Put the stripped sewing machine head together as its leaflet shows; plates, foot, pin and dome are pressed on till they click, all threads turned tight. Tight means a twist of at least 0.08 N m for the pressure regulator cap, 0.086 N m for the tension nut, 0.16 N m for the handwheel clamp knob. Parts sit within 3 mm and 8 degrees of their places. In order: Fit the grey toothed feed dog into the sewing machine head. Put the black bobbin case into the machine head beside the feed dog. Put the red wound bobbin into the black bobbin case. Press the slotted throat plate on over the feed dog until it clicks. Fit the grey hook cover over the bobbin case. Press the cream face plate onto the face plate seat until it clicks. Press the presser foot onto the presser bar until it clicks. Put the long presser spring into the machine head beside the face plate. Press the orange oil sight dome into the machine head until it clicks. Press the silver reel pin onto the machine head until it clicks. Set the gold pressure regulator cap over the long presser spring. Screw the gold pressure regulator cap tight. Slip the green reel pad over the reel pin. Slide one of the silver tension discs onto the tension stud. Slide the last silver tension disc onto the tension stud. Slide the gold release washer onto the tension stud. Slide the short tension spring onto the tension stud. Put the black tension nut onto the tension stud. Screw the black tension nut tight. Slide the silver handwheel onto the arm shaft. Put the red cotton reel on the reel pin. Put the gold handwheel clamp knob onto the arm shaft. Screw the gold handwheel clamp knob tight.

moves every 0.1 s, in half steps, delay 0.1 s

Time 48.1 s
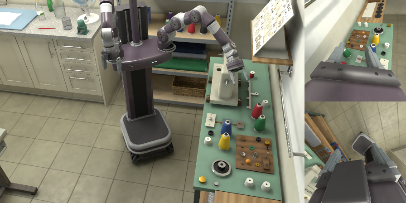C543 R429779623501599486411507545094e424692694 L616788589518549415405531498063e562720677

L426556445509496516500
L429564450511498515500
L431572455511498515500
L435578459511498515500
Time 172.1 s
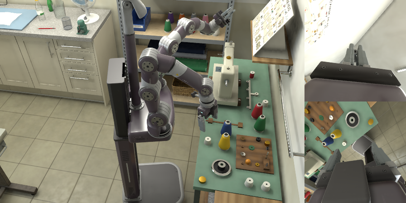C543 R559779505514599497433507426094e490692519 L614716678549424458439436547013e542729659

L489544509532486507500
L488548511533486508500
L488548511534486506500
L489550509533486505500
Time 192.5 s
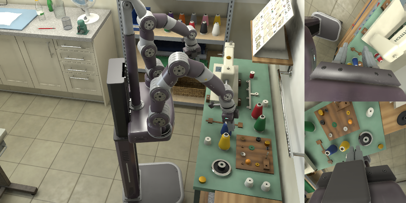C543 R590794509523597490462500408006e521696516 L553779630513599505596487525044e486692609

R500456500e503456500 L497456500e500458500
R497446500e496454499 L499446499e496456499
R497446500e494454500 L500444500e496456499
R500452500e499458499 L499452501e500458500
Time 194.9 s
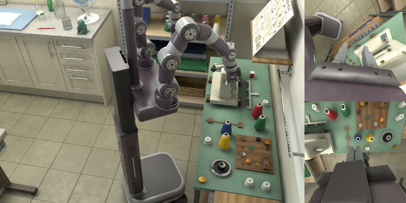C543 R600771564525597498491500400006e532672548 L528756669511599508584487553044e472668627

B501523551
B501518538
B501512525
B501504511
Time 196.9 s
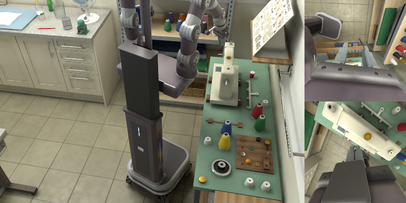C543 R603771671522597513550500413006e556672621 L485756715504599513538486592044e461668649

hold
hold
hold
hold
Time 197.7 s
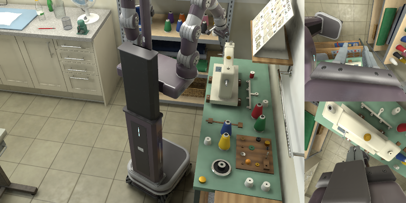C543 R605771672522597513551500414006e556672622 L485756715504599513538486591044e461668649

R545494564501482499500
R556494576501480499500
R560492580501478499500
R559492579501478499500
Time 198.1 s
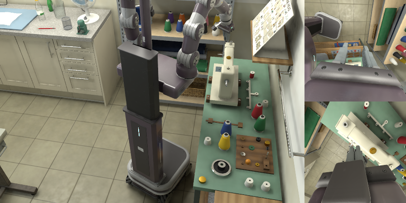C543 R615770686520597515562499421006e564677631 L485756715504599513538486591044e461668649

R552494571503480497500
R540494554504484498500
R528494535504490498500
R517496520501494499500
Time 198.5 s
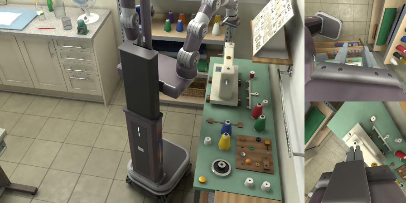C543 R626769701518597518572500431006e574686642 L485756716504599513538486591044e461668649

R509496511501496499500
R503498505
hold
hold
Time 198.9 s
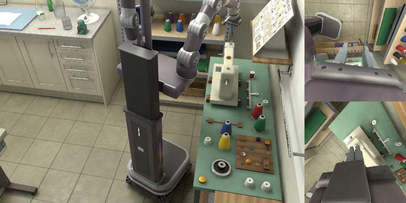C543 R628769703518596519573500432006e575687643 L485756715504599513538486592044e461668649

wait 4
R497496497
hold
hold
hold
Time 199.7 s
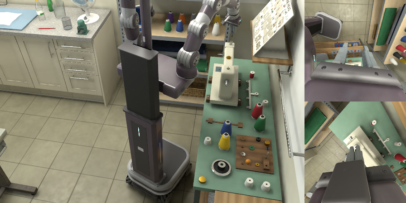C543 R628768703518596519573500432006e575687643 L485756715504599513538487592044e461668649

R498510496499498501500
R497522497
R499528499496500502500
R499528499
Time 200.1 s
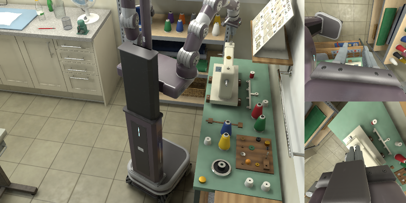C543 R628773703517597518574500433006e576689644 L485756715504599513538486592044e461668649

R499522499499500501500
R499514499
R499506499500500500500
hold
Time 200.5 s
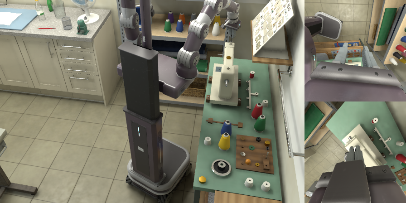C543 R628777703516597517574500432006e577690646 L485756715504599513538486592044e461668649

hold
R499500499
R500504497
R500506497
R499506499
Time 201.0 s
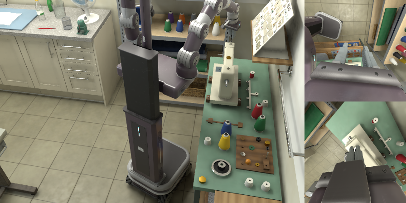C543 R628777703516597517574499433006e578691646 L485756715504599513538487592044e461668649

hold
hold
hold
R499506499
R499514499
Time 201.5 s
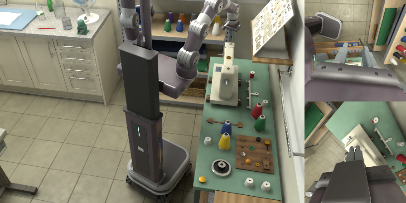C543 R628778703516597517574499433006e578691646 L485756715504599513538486592044e461668649

R500518497
R500516497
R497512497
R497508497
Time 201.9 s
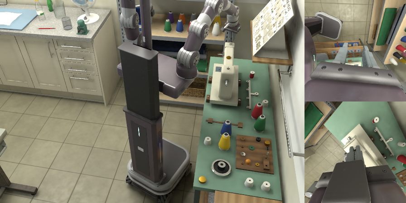C543 R628783703516597517574499433006e578693647 L485756715504599513538487592044e461668649

hold
hold
hold
R499498499500500500510
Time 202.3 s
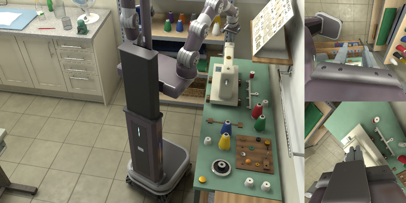C543 R628783703516597517574499433006e579693647 L485756715504599513538486592044e461668649

R499498499500500500507
hold
hold
R499490499
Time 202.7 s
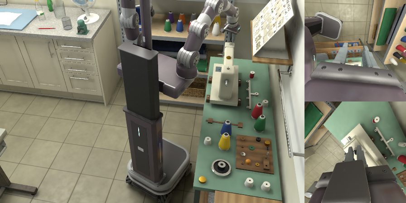C543 R628783703516597517574499433013e579693647 L485756715504599513538486592044e461668649

R499478499
R498460496500500500531
R496444489500502500500
R495450463499506501520
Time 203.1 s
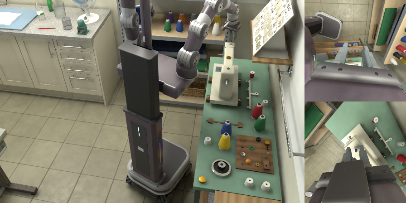C543 R627777702516597517574499432040e578691646 L485756715504599513538487592044e461668649

R491476425498512506500
R487496400498516509500
R485504390498518509500
R482508388498518509500
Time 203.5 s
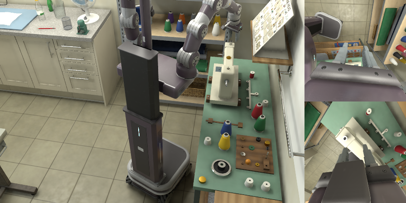C543 R625773683513598514566502425045e573682634 L485756715504599513538487592044e461668649

R482508388496518507503
R482508391496520507504
R482510388496520507500
R482510391496518507500
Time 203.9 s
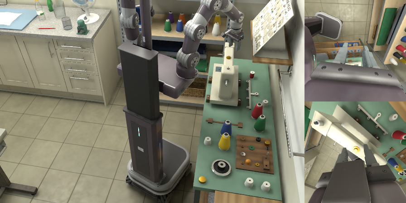C543 R622775662510599512556504417049e570677625 L485756715504599513538487592044e461668649

R481512389496520507500
R483514389496520504500
R483516389496520504500
R482518391495520506504
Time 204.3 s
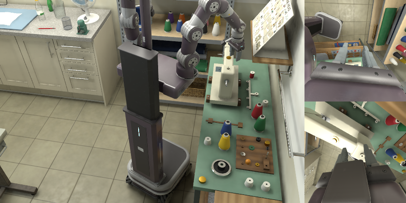C543 R618778636507599509541505409049e565674612 L485756715504599513538487592044e461668649

R482520391495520506500
R485524390495520506500
R488528390495520506500
R491532393496520504500
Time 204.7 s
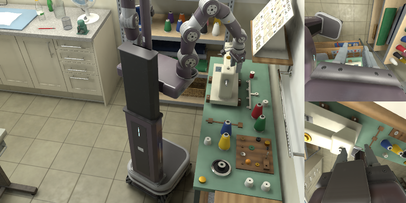C543 R615782615504600507529505404053e565674607 L485756715504599513538486592044e461668649

R494536396496520504500
R497542395495520503503
R500544398495520503500
R501548399496520504500
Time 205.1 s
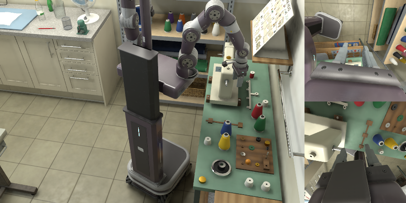C543 R613792590501600505513504401056e573678596 L485756715504599513538486592044e461668649

R504550402496520504500
R504552402496520502500
R504554402496518502500
R504554405496518502500
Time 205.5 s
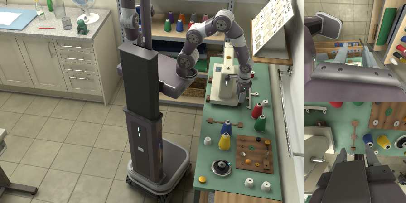C543 R614803569499600504498504400056e582686583 L485756715504599513538486591044e461668649

R506556406496518502500
R506558406497518500500
R506560406497518500500
R507560407497518500500
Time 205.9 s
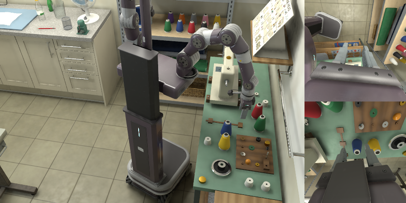C543 R615816548498600504485503401056e588698568 L485756715504599513538486591044e461668649

R506560409497518500500
R503560409496518499500
R503560409496518499500
R505562410496518499500
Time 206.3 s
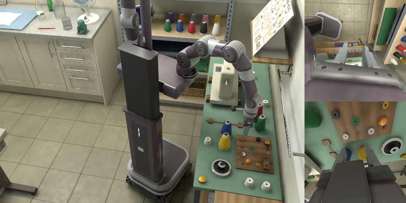C543 R616828531498600503473503404056e590710558 L485756715504599513538486591044e461668649

R503564409496518499500
R502560413496518499500
R501556421494516498500
R500548433494514498500
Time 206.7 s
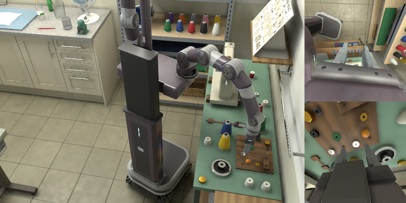C543 R617842510499600502460501409056e589732544 L485756715504599513538486591044e461668649

R499534453496510499500
R500522470497508497500
R499514483
R501506490
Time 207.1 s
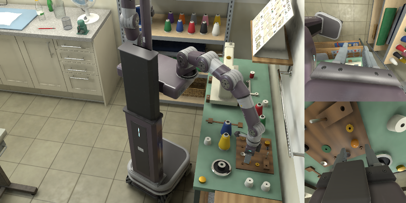C543 R617848502500600501454501411056e588740541 L485756715504599513538486591044e461668650

hold
hold
hold
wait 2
R500498506
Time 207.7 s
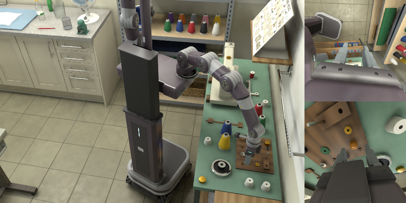C543 R617849501500600500454500411056e588741541 L485756715504599513538486591044e461668649

hold
R499498504
hold
hold
R503508503500502500486
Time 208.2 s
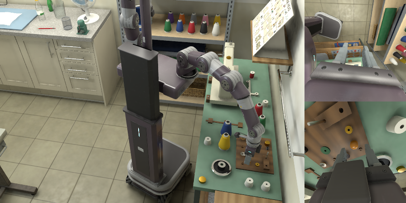C543 R617849502500600500454500411056e588741541 L485756715504599513538486591044e461668649

R506520505
R504528504499500501500
R500528503
R500522503
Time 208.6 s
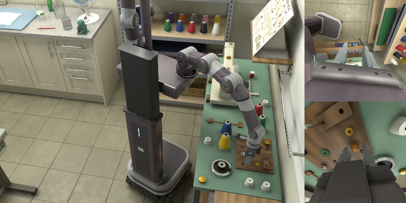C543 R618853502500600500454500411042e589745541 L485756715504599513538486591044e461668649

R500514503
R499506501
hold
hold
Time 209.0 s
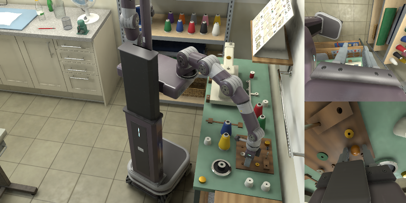C543 R618857503499600500454499411042e589749541 L485756715504599513538486591044e461668649

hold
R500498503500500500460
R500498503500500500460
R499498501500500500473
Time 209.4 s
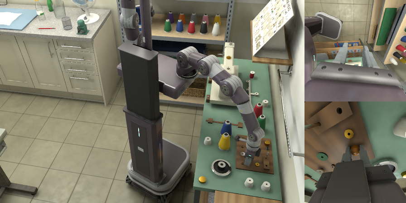C543 R618857502499600500454500411027e589749541 L485756715504599513538486591044e461668649

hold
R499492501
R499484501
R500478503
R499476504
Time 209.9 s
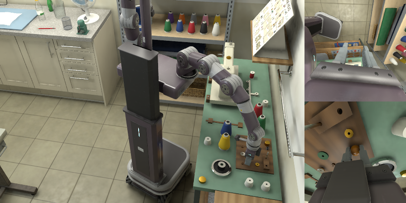C543 R618854502500600500454500411027e589747541 L485756715504599513538486591044e461668649

R499476501
R497482503
hold
R500496503
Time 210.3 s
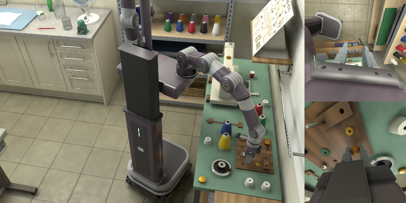C543 R618851502500600500454500411027e589743541 L485756715504599513538486591044e461668649

hold
hold
hold
R498490511500498500500
R497480527500494500500
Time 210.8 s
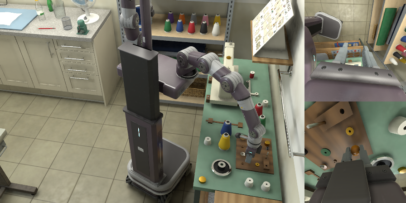C543 R618851503499600500454500411027e589743542 L485756715504599513538486591044e461668649

R497464548500488503500
R494452567502484504500
R493442580502482504500
R494438588503478503500
